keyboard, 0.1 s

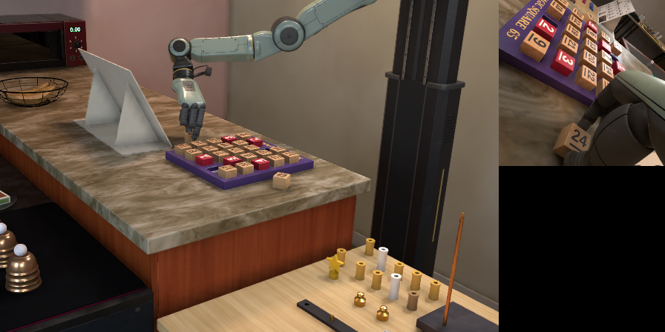R -159 548 1844, -8 100 -4, 39 0 -92, 18, tips 20 31 149, 20 83 150, 8 53 89, -13 48 79. Base. Camera 585, 1 33 94, 100 -4 0

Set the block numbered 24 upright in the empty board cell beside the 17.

> r6 x16
